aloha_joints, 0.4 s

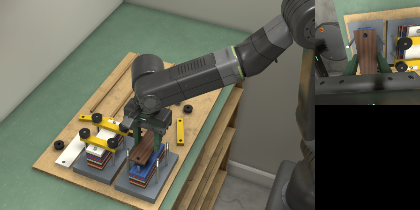R joints -28 26 87 0 67 -62, 495 155 136, -1 0 -100, 100 0 -1, 44. Torso joints 412. Base. Camera 153 911 1008, 29 -69 -66, -91 -41 3
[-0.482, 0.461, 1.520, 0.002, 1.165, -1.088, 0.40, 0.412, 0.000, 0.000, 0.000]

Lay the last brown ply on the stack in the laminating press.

[-0.482, 0.485, 1.546, 0.002, 1.114, -1.088, 0.30, 0.412, 0.000, 0.000, 0.000]
